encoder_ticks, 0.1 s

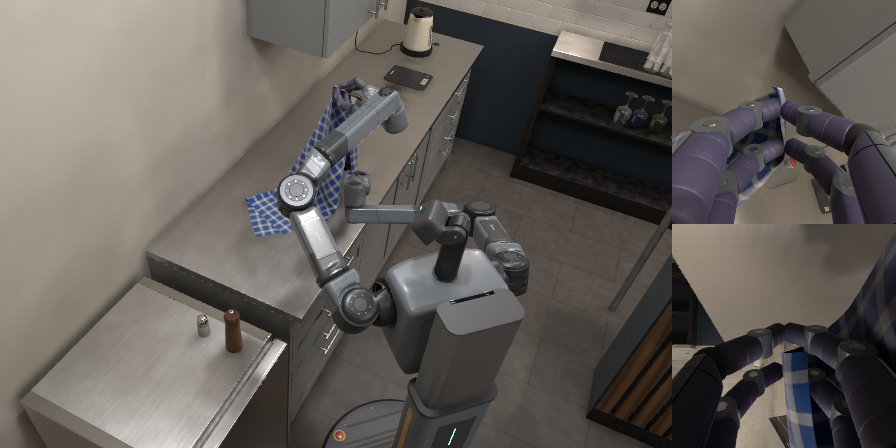R joints 72 23 -88 91 11 -90 6, 820 -72 1001, 80 -38 -47, 42 91 -1, 0, tips 22 -5 176, 22 7 177, -22 9 177, -22 -9 177. L joints 114 17 -84 77 -147 83 29, 831 4 1393, 95 26 -17, 30 -61 73, 0, tips 21 5 174, 22 -9 178, -22 -8 177, -22 10 177. Torso joints 608. Camera -801 677 2449, 67 -28 -69, -33 -94 7
2867,2313,1043,3078,2178,1022,2113,0,22,-5,176,22,7,177,-22,9,177,-22,-9,177,3349,2246,1095,2927,378,2993,2375,0,21,5,174,22,-9,178,-22,-8,177,-22,10,177,608

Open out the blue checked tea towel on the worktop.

2866,2313,1043,3078,2178,1022,2113,0,22,24,158,22,-35,149,-22,-35,147,-22,35,147,3349,2246,1095,2927,378,2992,2376,0,22,-21,159,22,35,148,-22,37,148,-22,-35,148,608
